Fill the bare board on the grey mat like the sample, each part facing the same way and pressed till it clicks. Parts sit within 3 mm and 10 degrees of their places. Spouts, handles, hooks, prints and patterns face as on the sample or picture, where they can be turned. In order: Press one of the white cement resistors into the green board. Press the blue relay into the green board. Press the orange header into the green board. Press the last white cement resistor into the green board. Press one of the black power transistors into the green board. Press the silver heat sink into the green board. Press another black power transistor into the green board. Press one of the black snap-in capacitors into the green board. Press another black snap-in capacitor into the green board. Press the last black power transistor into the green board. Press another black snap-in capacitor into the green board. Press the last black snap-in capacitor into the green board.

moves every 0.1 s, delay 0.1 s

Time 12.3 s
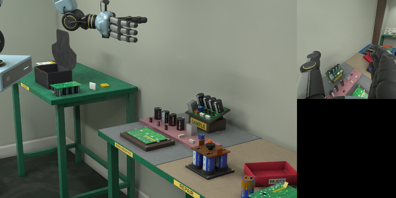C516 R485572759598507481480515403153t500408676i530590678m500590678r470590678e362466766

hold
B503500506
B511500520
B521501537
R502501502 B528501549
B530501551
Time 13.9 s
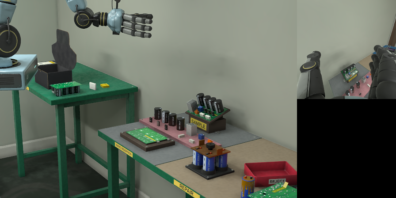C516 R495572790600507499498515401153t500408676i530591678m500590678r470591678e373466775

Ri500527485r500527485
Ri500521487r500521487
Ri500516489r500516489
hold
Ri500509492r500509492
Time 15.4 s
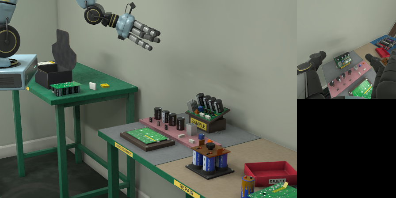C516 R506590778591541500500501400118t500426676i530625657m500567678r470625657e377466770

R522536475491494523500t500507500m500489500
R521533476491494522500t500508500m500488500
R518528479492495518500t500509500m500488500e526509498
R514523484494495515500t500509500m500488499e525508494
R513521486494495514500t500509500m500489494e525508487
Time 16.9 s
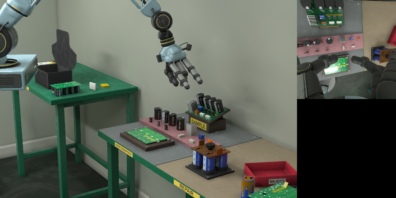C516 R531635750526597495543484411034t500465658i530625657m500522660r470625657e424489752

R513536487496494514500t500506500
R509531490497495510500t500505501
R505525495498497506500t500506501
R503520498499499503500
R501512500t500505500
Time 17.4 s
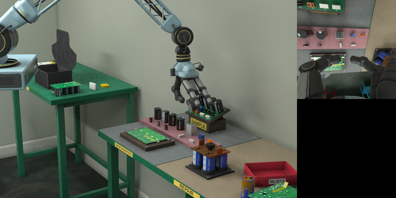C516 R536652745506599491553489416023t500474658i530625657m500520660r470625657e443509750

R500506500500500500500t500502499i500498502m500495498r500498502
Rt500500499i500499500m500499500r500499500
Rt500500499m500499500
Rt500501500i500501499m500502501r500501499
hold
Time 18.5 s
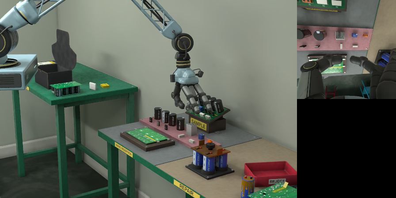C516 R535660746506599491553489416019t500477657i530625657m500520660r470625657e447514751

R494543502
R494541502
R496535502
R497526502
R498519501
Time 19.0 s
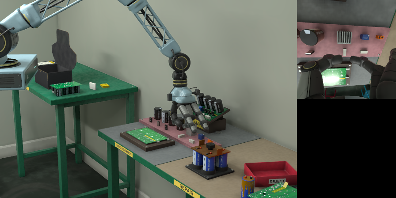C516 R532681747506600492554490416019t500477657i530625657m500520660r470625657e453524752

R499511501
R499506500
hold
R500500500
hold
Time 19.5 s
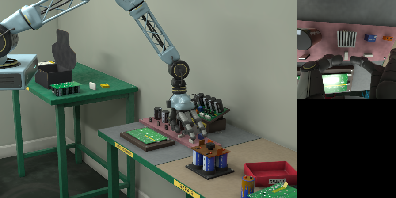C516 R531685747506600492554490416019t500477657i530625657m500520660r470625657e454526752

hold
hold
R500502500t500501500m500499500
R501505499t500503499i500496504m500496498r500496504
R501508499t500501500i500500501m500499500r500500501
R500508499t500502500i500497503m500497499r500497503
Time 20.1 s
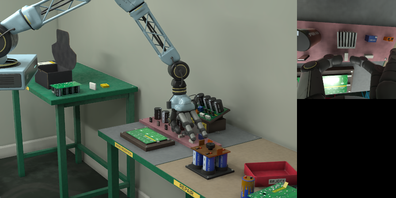C516 R532687747506600492554490416016t500479657i530623658m500517659r470623658e455528752

R500507500t500501501i500501499m500501501r500501499
R500505500i500502498r500502498e502504495
Re501502495
Rt500499501
R500502500i500503497r500503497
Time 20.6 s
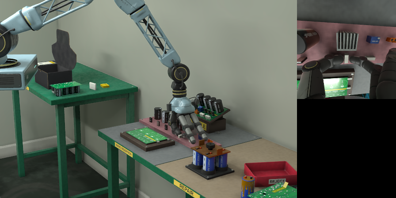C516 R532688747506600492554490416015t500480657i530622659m500518660r470622659e456529751

Rt500502501i500502498m500497500r500502498
R500502499t500504501m500495500
hold
Rt500503501m500495500
Rt500498500m500499499
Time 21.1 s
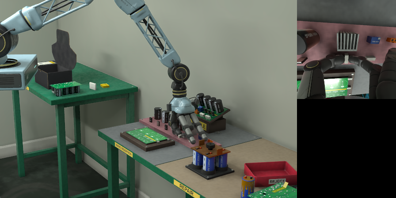C516 R532689747506600492554490416008t500484657i530622660m500515660r470622660e456529751

Rt500500499i500500499m500496498r500500499
Ri500497503r500497502
Rt500501500i500496503r500496503
Ri500497502r500498502
Ri500497502r500500499
Ri500494504r500501499
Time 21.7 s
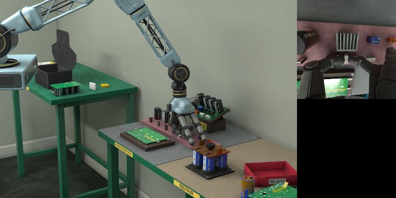C516 R532689747506600492554490416007t500483656i530616664m500513660r470614666e456529751

R500500499i500493505r500499500
R500498499i500494504r500494504
R500494499i500495503
R499491499t500502500r500494504
R498489499500498500500i500497502r500496502
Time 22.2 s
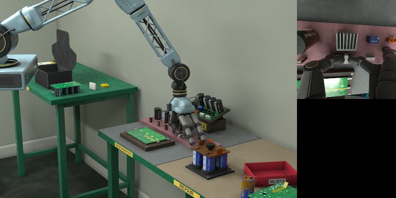C516 R532688747506600492554490416007t500483657i530608669m500513660r470610668e455529751

R497488498500496500500
R494488497500493500500
R490490495500488500500
R484493492500482500500
R480494489501477500500
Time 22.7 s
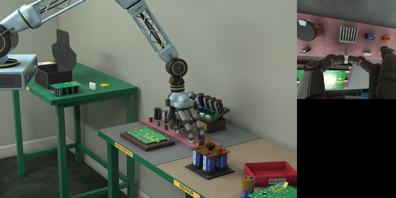C516 R529682745507599493565490425007t500483657i530606671m500513660r470606671e451521746

R477495487501474501500
R476495487500472500500
R475497487500471500500
R475497487500471500500
R475498486501471501500
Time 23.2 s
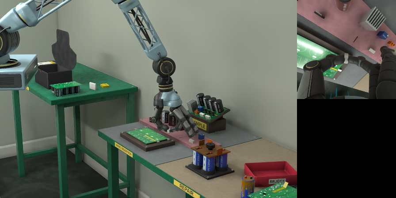C516 R517679739511599497593489465007t500483657i530606671m500513660r470606671e445514732

R475498487501471501500
R475498487500471501500
R474500487500471500500
R476501488501472500500e486498462
R477501488501475501500e486500463
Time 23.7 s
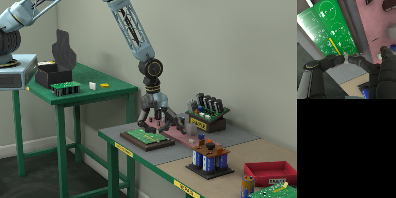C516 R505678733511599502599489513007t500483657i530606671m500513660r470606671e439511718

R480502489500478501500e489502469
R484504492500481500500
R487506494501485500500
R491508496501490500500
R494508497500494501500
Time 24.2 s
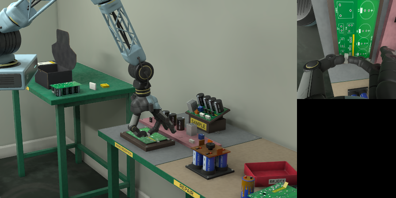C516 R495680728510599507585488551007t500483657i530606671m500513660r470606671e434512702

R497505499
R499502500
R500501500
hold
hold
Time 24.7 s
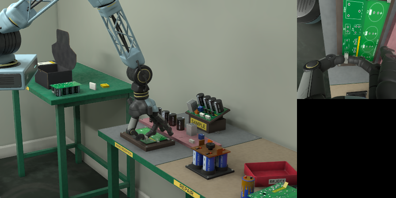C516 R494682728509599507584489554007t500483657i530606671m500513660r470606671e435513702

hold
hold
R501500500499499502500
R502500500498498503500
R502501500498499503500
R501502500
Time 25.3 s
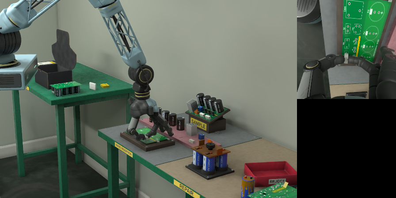C516 R494682728506600506583492555007t500483657i530606671m500513660r470606671e436514702

R500502500
R500502500
R500503500t500503499m500497500
R500503500
hold
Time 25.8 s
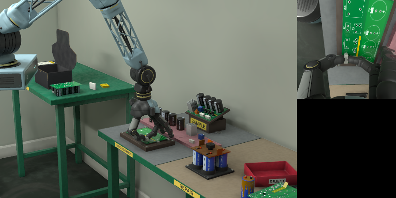C516 R494684727505600505583493555007t500483657i530606671m500513660r470606671e437515703

hold
Rt500503499i500501499m500495498
R500502501t500505497i500500499m500491495
R500503501t500507496i500497501m500487493r500496502
R500504500t500507496i500494503r500493504
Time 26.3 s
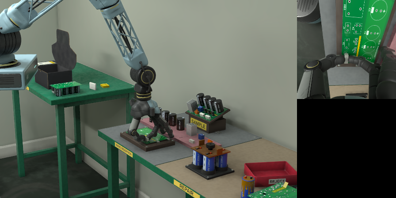C516 R495684728505600505583493555006t500484657i530606671m500513660r470606671e437515703

R500505500i500493504r500493504
R500506500i500493504r500493504
R500506500i500493504
R500507500
R500507500
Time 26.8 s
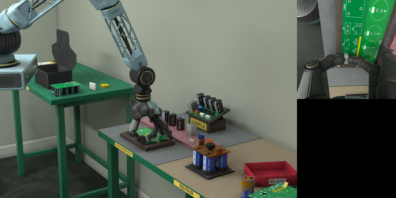C516 R495685728506600506583492555005t500484656i530602673m500512660r470602673e437516703

hold
Rt500508497i500493503m500488493
hold
Rt500510496i500494503m500485491r500494503
R500502500t500515492i500495503m500476484r500495502
R500500500t500513493i500496502m500479487r500496502
R500499499t500505498i500498501m500493497r500499501
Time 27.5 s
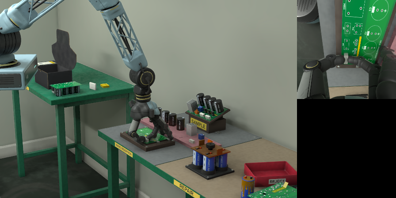C516 R495685728506600506583492555004t500484656i530603672m500511659r470602672e437516703

R500498499t500500499i500499500m500501500r500500501
R500497500t500499500i500499500m500501500
R500496500t500499499m500501499r500499500
R502491500t500499499m500501499
R504487501t500497499m500503499
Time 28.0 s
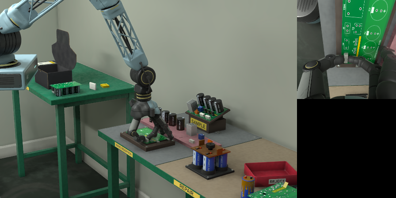C516 R495684728505600505583493555008t500482656i530602672m500513660r470602673e436515703

R511481503t500497501i500508496m500505500r500508495
R518477505t500499501i500515491m500503500r500514491
R527471506t500496502i500517489m500505501r500515490
R533467508t500495501i500513491m500506500r500513491
R539465510i500509493m500505501r500510493
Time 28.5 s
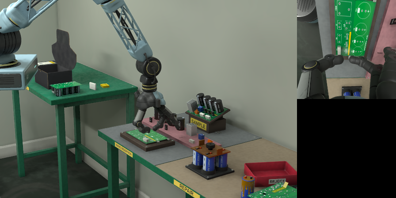C516 R504672730505600505583493555017t500479657i530617663m500519660r470616664e433511703

R542466511500500499500m500503500r500507495e502501503
R545468512i500502498e505505504
R545470511i500502498e509508506
R548473512i500503497r500501499e514512510
R550478513e518516512
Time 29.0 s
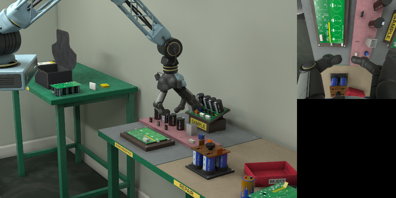C516 R526654735506600505583492555024t500475657i530622660m500523660r470624658e437514706

R551490514i500504496e524525514
R550504513e527533515
R540525511e528539514
R529541508e525541510
R516547504499500498500e520536506
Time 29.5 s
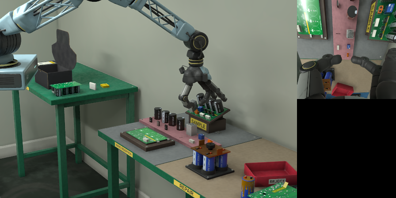C516 R550656741505600505583493555025t500475657i530622659m500523660r470624657e451532713

R508546502
R502540501
R500534500
R500525499
R499519500
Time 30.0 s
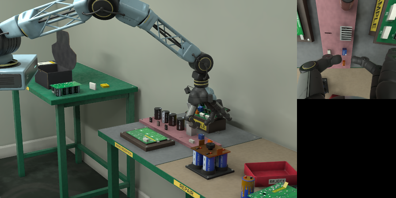C516 R553677742506600505583492555025t500475657i530622659m500523660r470624657e457545714

R500511501
R499506501
hold
hold
hold
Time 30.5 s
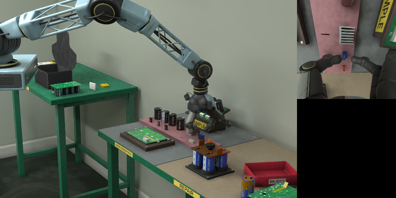C516 R553681743507600505583492555025t500475657i530622659m500523660r470624657e457546714

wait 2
R500502499t500501500i500503498m500499500
R500505498t500502500i500501499m500496499r500497502
R500508497t500501500i500502498m500499500r500500499
R499508496t500502500i500499501m500497499r500499501
R499507497t500500501i500501499m500501501r500503498
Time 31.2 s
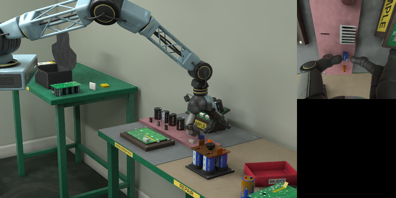C516 R553684742507600505583492555021t500476657i530624658m500521659r470623658e458548714

R500506499i500501499
R501506500
R500505500
hold
hold
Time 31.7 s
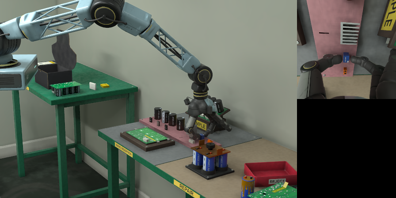C516 R553686741507600504583492555021t500477658i530625657m500521660r470625656e458549714

Rt500503500m500496500
Rt500505500m500495500
Rm500495500
Rt500504500m500495499
Rt500499500m500498499
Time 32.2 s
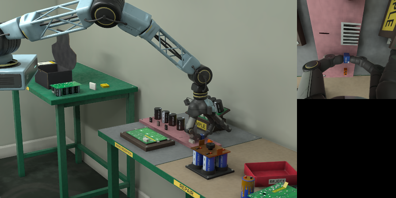C516 R553687741507600505583492555013t500481658i530625657m500517661r470625657e458550714

Rt500500499i500497503m500496497r500498502
Rt500502498i500493506m500493496r500493506
Rt500503498i500493506r500491508
Rt500504498i500492506m500493497r500491507
Ri500492506r500492506
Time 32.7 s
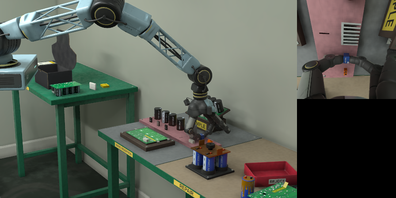C516 R553687741507600505583492555012t500481657i530617663m500516659r470617664e458550714

Ri500492506r500492506
Ri500492505r500492505
Ri500492505r500493505
R500499500i500492505
R500496500i500492505r500496502
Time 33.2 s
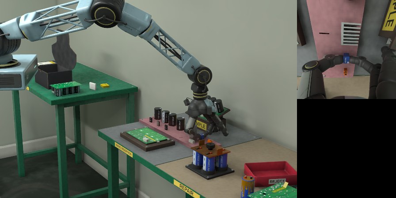C516 R553687741507600505583492555011t500481657i530605671m500516659r470607671e458550714

R500493500r500501499
R500491500i500497501r500502499
R499490500500501500500i500499500r500498501
R497489500500504500500i500499500m500493498r500497502
R494489500500509500500i500497501r500499501
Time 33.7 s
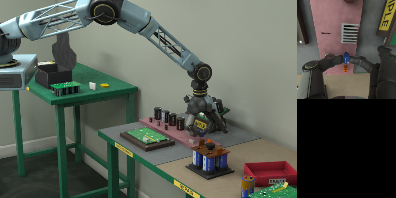C516 R553682741507600504585492553011t500481657i530599674m500516659r470604673e457546714

R490491501500514500500i500496501r500499500
R487493501500519500500t500504498i500496501r500501499e495482505
R483493501500523500500
R480493501500527500500r500497501
R479494501500529500500
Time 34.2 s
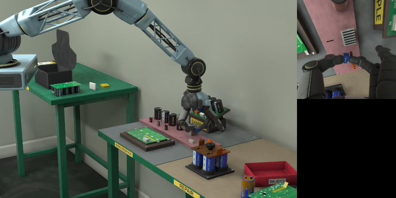C516 R545678741508600502598491519011t500481657i530594676m500515660r470604672e454535718

R479495502500530501500
R479495501500530501500r500495502
R479495502500530500500
R478495501500530500500r500495502
R478496501500530500500
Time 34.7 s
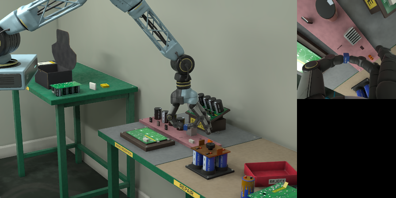C516 R534676742508600498593492465011t500481657i530594676m500515660r470597675e451523729

R478496501500529500500
R479496502500529500500e493485519
R479496502500530501500
R478498502500530501500
R479498502500530500500
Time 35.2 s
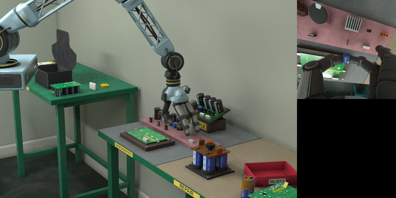C516 R524675743505600496566493425011t500481657i530594676m500515660r470595676e448517738

R478497502500530500500
R478497501500530500500
R479498502500530500500
R478499502500529501500
R478499502500529501500
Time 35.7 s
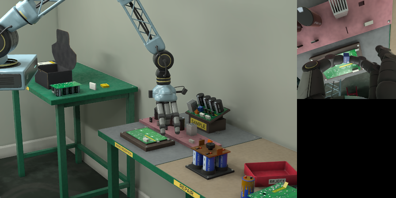C516 R511674744502600494511494401011t500481657i530594676m500515660r470595676e444510751

R479498501500530500500e494493515
R478499502500530500500e494493514
R478500502500530501500e494494514
R479500502500529501500
R479501503500529500500
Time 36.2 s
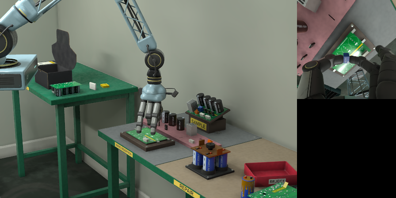C516 R499674745498600495458494409011t500481657i530594676m500515660r470595676e441507758

R480502502500529500500
R480503502500527500500
R483504501500523501500
R485506502500519501500
R489509501500515500500
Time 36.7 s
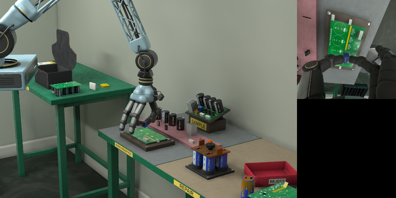C516 R490676746495600496422494437011t500481657i530594676m500515660r470595676e439506764

R492512501500510500500
R496511500500506500500
R499507500
R500503500
hold
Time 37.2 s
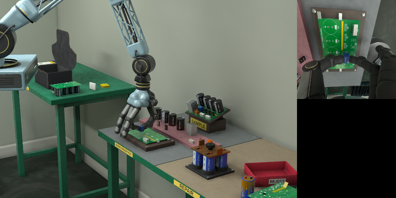C516 R488680746495600497416494446011t500481657i530594676m500515660r470595676e441508765

hold
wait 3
R500501501
R500502502
R500503503500501501500
R500504504
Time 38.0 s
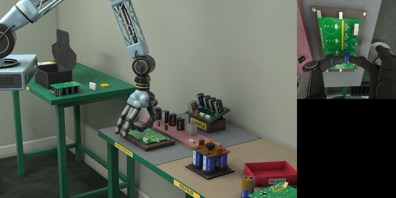C516 R488681747494600497416494446011t500481657i530594676m500515660r470595676e442509766

R500504503500500501500
R499504502
hold
R500502500
R500502500
